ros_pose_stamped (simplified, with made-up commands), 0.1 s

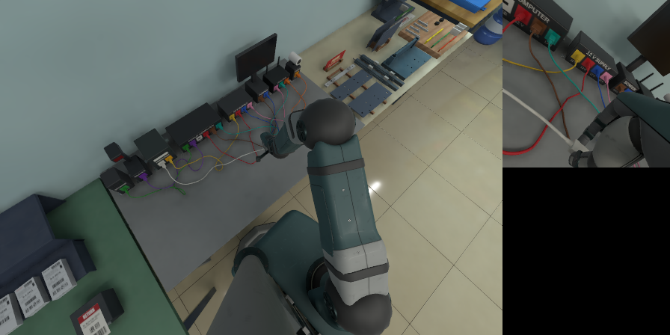R 320 488 62, 4 0 -100, 45 89 2, 3, tips 15 33 124, 16 58 125, 7 45 63. Base. Head 48 69. Camera -23 215 903, 24 27 -93, 74 -67 0
pose: {position: {x: 0.3202, y: 0.4879, z: 0.0620}, orientation: {x: 0.230, y: 0.973, z: 0.003, w: 0.020}}
gripper: {position: 0.0033}
thumb: {thumb_x: 0.0150, thumb_y: 0.0332, thumb_z: 0.1243}
index: {index_x: 0.0157, index_y: 0.0584, index_z: 0.1253}
middle: {middle_x: 0.0067, middle_y: 0.0447, middle_z: 0.0634}
base: {forward: 0.0000, left: 0.0000, turn_left: 0.000}
head: {pan: 0.834, tilt: 1.200}

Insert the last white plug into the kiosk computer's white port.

pose: {position: {x: 0.3195, y: 0.4871, z: 0.0675}, orientation: {x: 0.219, y: 0.975, z: 0.006, w: 0.028}}
gripper: {position: 0.0000}
thumb: {thumb_x: 0.0171, thumb_y: 0.0527, thumb_z: 0.1173}
index: {index_x: 0.0188, index_y: 0.0398, index_z: 0.1176}
middle: {middle_x: 0.0067, middle_y: 0.0448, middle_z: 0.0634}
